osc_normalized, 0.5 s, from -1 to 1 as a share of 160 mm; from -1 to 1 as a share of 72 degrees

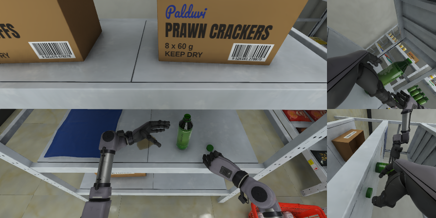R 530 -228 47, 86 -5 -51, 14 98 14, 37, tips 15 10 124, 24 82 126, 5 44 74, -11 40 66, -27 38 60. L 598 3 132, -33 -94 0, -94 33 1, 96, tips 15 12 123, 26 -105 124, 5 -106 125, -16 -106 122, -40 -102 103. Base. Head 0 48. Camera 239 0 695, 67 0 -74, 0 -100 0

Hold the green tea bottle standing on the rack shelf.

[0.203, -0.022, -0.018, 0.009, -0.004, -0.026, 0.23, 0.000, 0.000, 0.000, 0.000, 0.000, 0.000, 0.000, 0.000, 0.000, 0.000, 0.000, 0.000, 0.000, 0.000, 0.000, 0.278, -0.105, 0.038, -0.006, -0.009, -0.072, -1.00, 0.000, 0.000, 0.000, 0.000, 0.000, 0.000, 0.000, 0.000, 0.000, 0.000, 0.000, 0.000, 0.000, 0.000, 0.000, 0.000, 0.000, 0.000, 0.000, 0.000]
